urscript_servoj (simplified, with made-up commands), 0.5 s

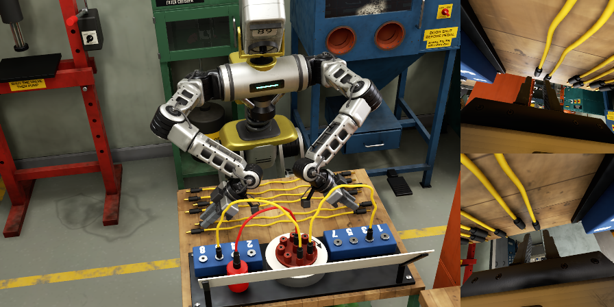R joints 102 28 -124 93 82 -103 -23, 452 -281 49, -6 -70 -71, 100 -8 0, 24. L joints 102 7 -125 79 88 -100 -28, 487 171 49, 6 70 -71, -100 8 0, 24. Torso joints 410. Base. Camera 1681 -372 1168, -80 12 -58, 19 98 -6
right: servoj([1.7793, 0.4859, -2.1562, 1.6283, 1.4295, -1.7994, -0.4051])
right: rq_move(200)
left: servoj([1.7742, 0.1234, -2.1809, 1.3808, 1.5387, -1.7462, -0.4819])
left: rq_move(200)
set_torso([0.410])
set_base([0.000, 0.000, 0.0000])

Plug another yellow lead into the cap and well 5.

right: servoj([1.7425, 0.5216, -2.1890, 1.6252, 1.3715, -1.7543, -0.4192])
left: servoj([1.7361, 0.1626, -2.2088, 1.3822, 1.4969, -1.7048, -0.4804])
set_base([0.000, 0.000, 0.0001])
